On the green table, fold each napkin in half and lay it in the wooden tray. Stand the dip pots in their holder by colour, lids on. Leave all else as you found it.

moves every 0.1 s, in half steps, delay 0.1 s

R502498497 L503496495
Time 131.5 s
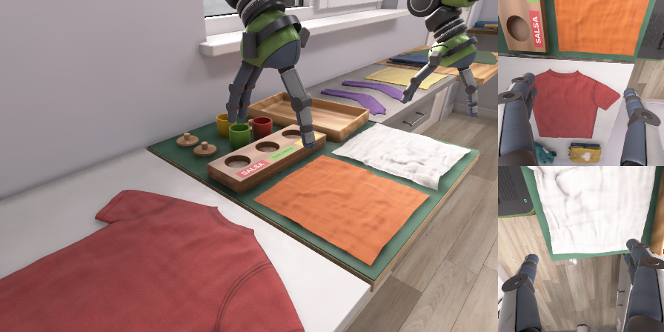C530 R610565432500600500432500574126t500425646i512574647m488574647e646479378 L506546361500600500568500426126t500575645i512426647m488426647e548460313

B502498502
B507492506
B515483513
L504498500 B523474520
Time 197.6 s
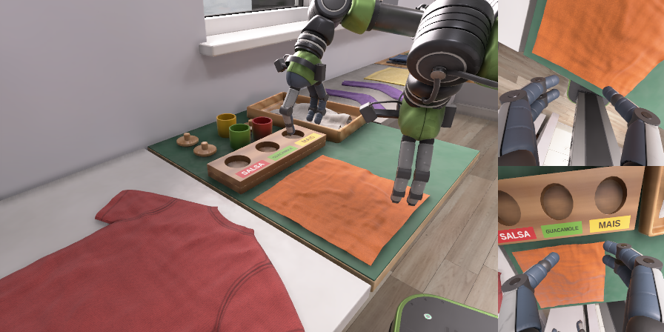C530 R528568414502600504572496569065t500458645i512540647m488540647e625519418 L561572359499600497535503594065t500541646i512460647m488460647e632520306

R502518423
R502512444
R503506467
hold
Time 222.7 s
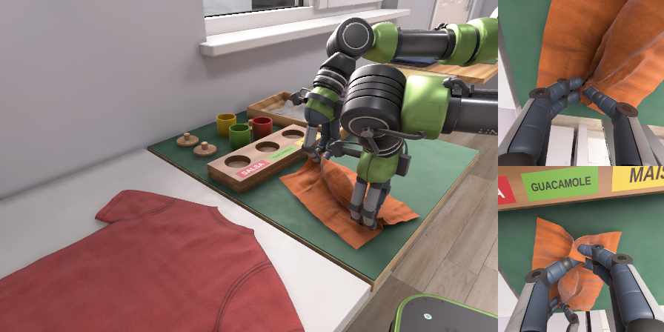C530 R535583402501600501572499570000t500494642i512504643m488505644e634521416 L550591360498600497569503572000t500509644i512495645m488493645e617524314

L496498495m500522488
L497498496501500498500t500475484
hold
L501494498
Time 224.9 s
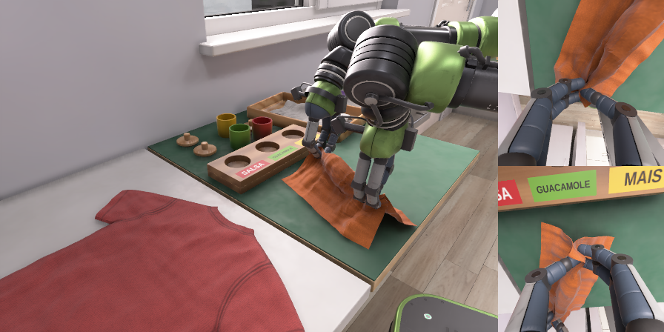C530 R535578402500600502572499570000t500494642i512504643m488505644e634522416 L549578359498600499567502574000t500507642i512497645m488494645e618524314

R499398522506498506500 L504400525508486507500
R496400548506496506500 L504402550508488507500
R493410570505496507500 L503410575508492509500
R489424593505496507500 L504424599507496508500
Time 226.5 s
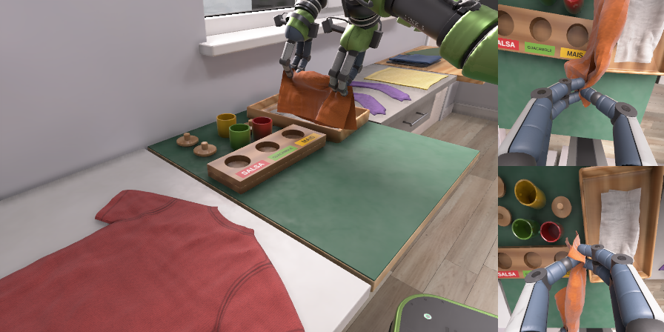C530 R526552466486598512567500575000t500494642i512504643m488505644e623516433 L551552429483597514568501573000t500507642i512497644m488495645e594522336

R489498597504498505500 L503500605506502506500
R489496588504498505500 L504498594506500506500
R491498577504498505500 L504498583507500504500
R493498558 L503498564
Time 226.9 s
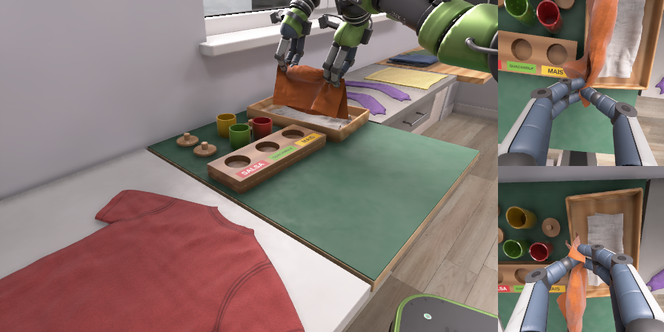C530 R524552481484598514566500575000t500494642i512504643m488505644e618512440 L551553446480596517569501573000t500507642i512497644m488495645e590519348

R495498538 L503498543505500503500
R498498520 L502498522
R500496509502500501500
hold
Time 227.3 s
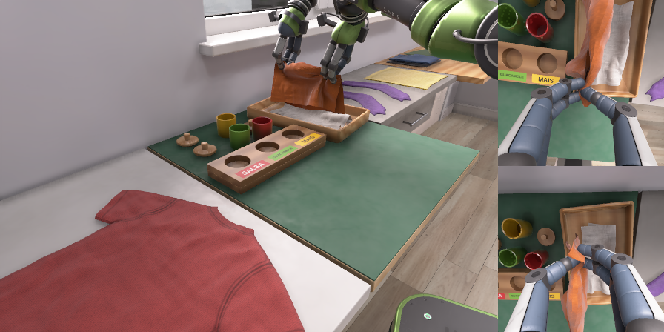C530 R523553488482597515565500576000t500494642i512503643m488505644e616510444 L551553453479596519568501573000t500507642i512497644m488495645e589517353

hold
hold
hold
hold
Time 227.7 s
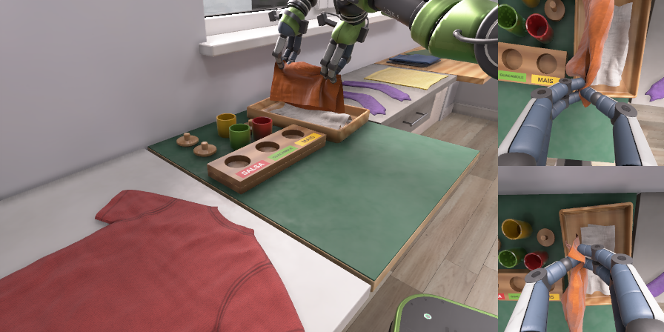C530 R523552488482597516565500576000t500494642i512503643m488505644e616510445 L551553453479596519569500573000t500507642i512497644m488495645e589516353

hold
R501498494 L500498496
hold
hold
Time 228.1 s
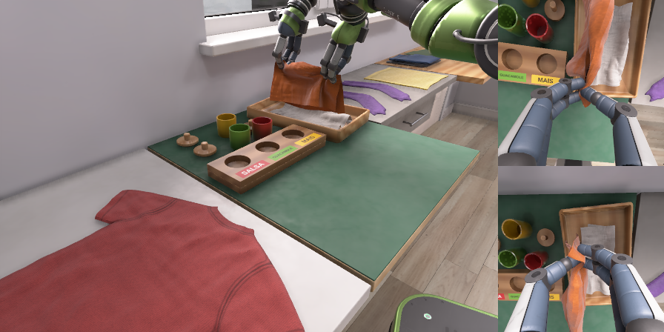C530 R523552488482597515565500576000t500494642i512503643m488505644e616510445 L551553453479596519569500573000t500507642i512497644m488495645e589516353

R500498496 L500498496
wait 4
R500504500 L505504503
R499510502 L508510511
R498524508 L517524523
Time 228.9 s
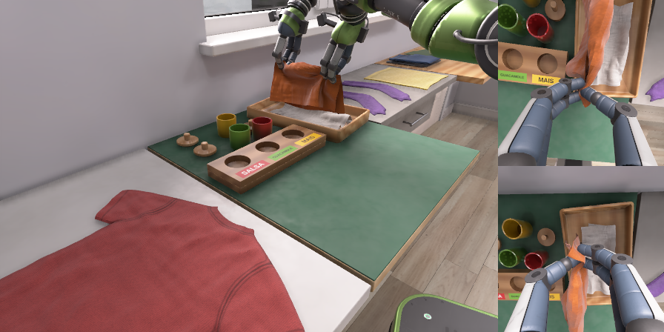C530 R523553488482597516565500576000t500494642i512503643m488505644e616510444 L551553453479596519568500573000t500507642i512497644m488495645e589517353

R498538512 L522538535
R497554514 L524552539
R498564515 L522562538
R504572518 L519570531
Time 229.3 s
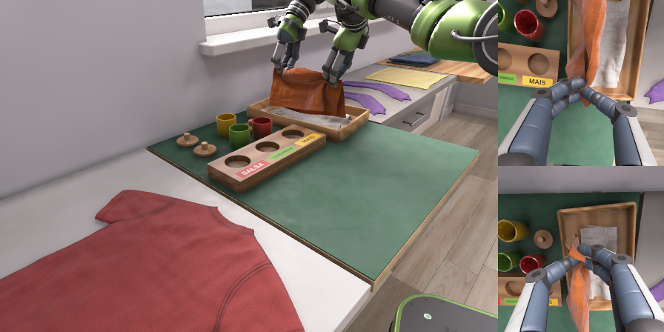C530 R523558490482597515565500576000t500494642i512503643m488505644e616509445 L554558458479596519569501573000t500507642i512497644m488495645e589516356

R511574522 L518574526
R519570531 L519572527
R527564538 L524566532
R530562540 L528562536
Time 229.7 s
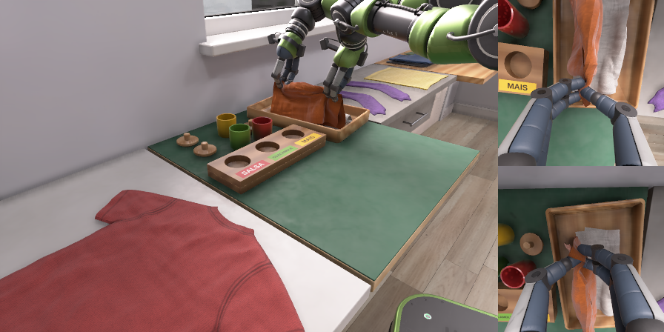C530 R524569493482597515565500576000t500494642i512503643m488505644e615508447 L556569463479596519568501573000t500507642i512497644m488495645e589514359

R529560537502500501500 L531560538
R526560531 L532558537
R520556525 L531556534
R515544518 L525546528
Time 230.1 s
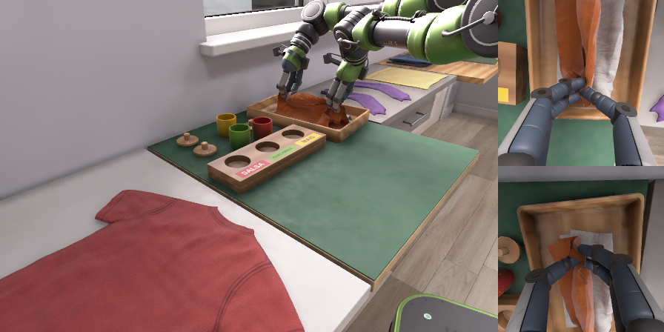C530 R528580500482597516565500576000t500494642i512503643m488505644e616507451 L561579469479596519569501573000t500507642i512497644m488495645e589511365

R512532511 L519534520
R508518507 L513518510
hold
hold
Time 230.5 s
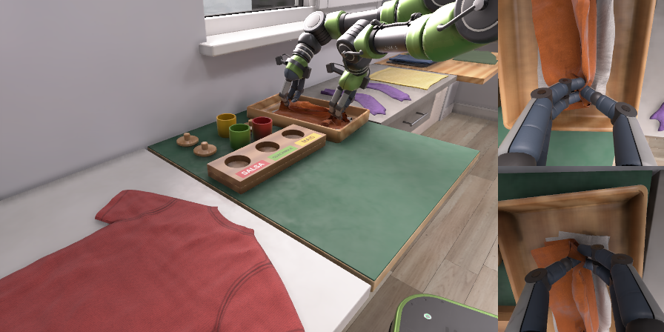C530 R530586502482597516565500576000t500494642i512503643m488505644e615505453 L564586473479596519568500573000t500507642i512497644m488495645e589508370

hold
hold
R503498499
R507498504
R513498510
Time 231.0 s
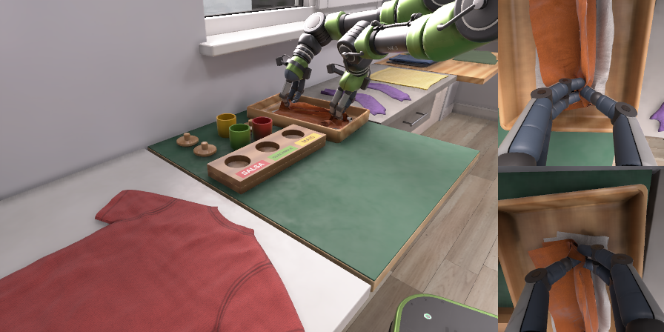C530 R530586503482597516565500576000t500494642i512503643m488505644e615505453 L564586474479596520569500573000t500507642i512497644m488495645e589508371

R517498514
R517498514
R513498510
R509498505
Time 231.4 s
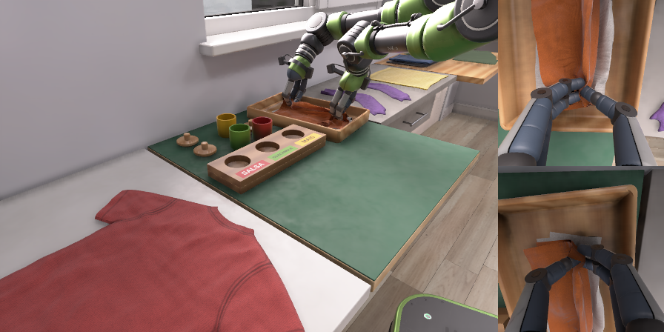C530 R532586505482597516565500576000t500494642i512503643m488505644e615505454 L564586474479596520569500573000t500507642i512497644m488495645e589508371

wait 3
R501496498
Rt500523486m500480489 Lt500476485i500520489
R503496499t500516491i500490495m500487493 L503498499t500483491i500513493m500514493
R503498502t500499500i500504501m500502500 L503500502t500498499i500498499m500500499
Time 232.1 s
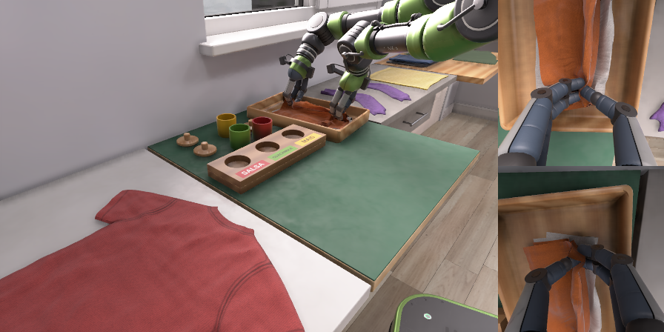C530 R533586506482597516565500576000t500493642i512503643m488505644e616505455 L564586473479596520569500573000t500507642i512497645m488495645e589508370

R505498503t500488503i500515503m500513502 L505498503t500510503i500488502m500490502
R505498503t500485504i500517503m500515502 L505498503501500498500t500512504i500486502m500488502
R505496498505500496500m500514502 L506496501506500494500t500512503i500487502m500489502
R505496496513500489500i500506501m500506501 L508494502514502487500t500505501i500494501m500495501
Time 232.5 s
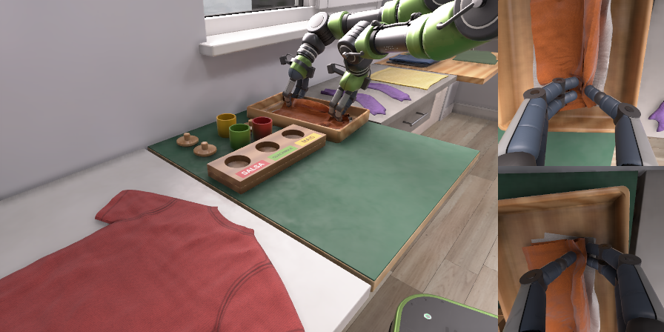C530 R534587507482597516565500576017t500482645i512517646m488516646e616505455 L565586474479596520569500573013t500516645i512486646m488486646e589507371

R506494494523500479500t500499500i500501500 L511492504524502477500t500501500i500499500
R507494495533500470500 L517492507533502470500
R507490495536500470500 L519488511536500470500
R508484498534500473500 L520482514534500473500
